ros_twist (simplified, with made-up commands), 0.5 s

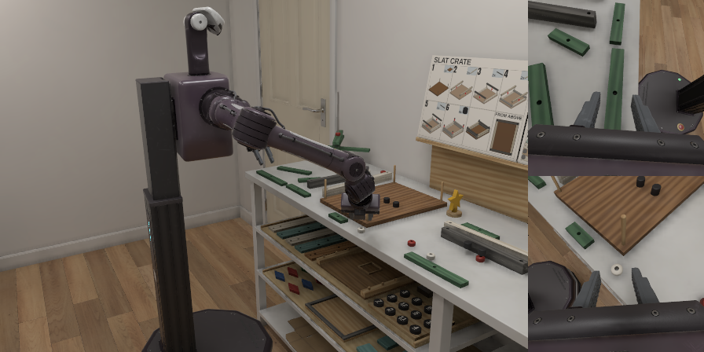R 432 -429 73, 40 59 -70, 83 -56 0, 44. L 393 291 73, 10 -70 -71, -99 -14 0, 44. Base. Camera -336 -1654 668, 33 89 -30, 93 -36 -4

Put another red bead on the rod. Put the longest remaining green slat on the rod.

right_twist: {linear: {x: 0.010, y: 0.010, z: -0.013}, angular: {x: 0.00, y: 0.00, z: 0.00}}
right_gripper: {position: 0.044}
left_twist: {linear: {x: 0.002, y: -0.015, z: -0.015}, angular: {x: 0.00, y: 0.00, z: 0.00}}
left_gripper: {position: 0.044}
cmd_vel: {linear: {x: 0.000, y: 0.000}, angular: {z: 0.000}}
